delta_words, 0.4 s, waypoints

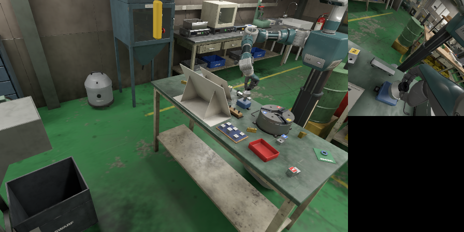R 564 649 1304, 1 100 0, 88 -1 48, 21, tips 16 29 124, 24 65 125, 6 64 125, -9 40 59, -21 40 54. Base. Camera 1618, 3 58 82, 100 -6 0

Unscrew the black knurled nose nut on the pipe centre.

R up 1 away 1 ccw 56 close 15t500513496i499492497m500494498r499501498l500501498 B500500500
